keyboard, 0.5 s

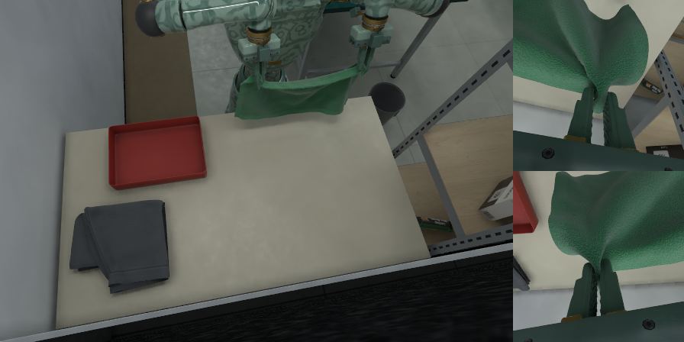R 54 767 615, 7 93 -35, 94 5 33, 6. L 384 766 682, 8 94 -35, 98 0 21, 12. Base. Camera 1136, 5 93 37, 100 -6 0

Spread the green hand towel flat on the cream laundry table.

R> x1 L> x4 B -25 45 -1.8
